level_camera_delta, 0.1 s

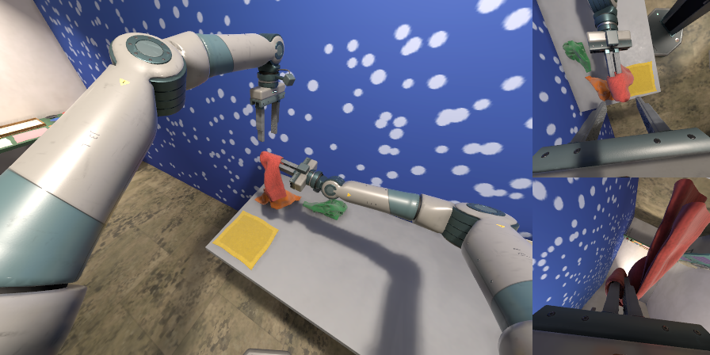R 31 429 608, -79 0 61, -58 29 -76, 8. L 6 308 615, 0 100 -1, -62 -1 -79, 68. Base. Head 3 40. Camera 851, 0 65 76, 100 0 0

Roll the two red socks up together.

R500500500471500522500 L500500500500500500500 B500500500 E500500
